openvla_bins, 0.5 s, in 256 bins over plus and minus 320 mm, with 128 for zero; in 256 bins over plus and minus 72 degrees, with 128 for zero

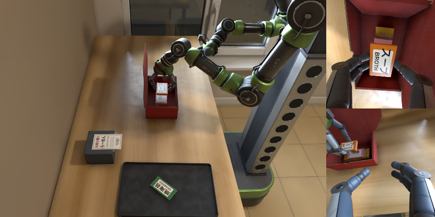R 145 -240 1327, -74 51 44, 1 -65 76, 47, tips 0 -33 145, 12 32 146, -12 32 147. L -2 -103 1259, -3 70 71, -100 -2 -2, 50, tips 0 37 145, 12 -30 147, -12 -31 147. Base. Camera 928, 3 -70 -72

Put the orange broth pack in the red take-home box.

128 128 128 128 128 128 96 128 128 128 128 128 128 128 128 128 128 137 137 128 128 128 71 128 128 128 128 128 128 128 128 128 128 128 128
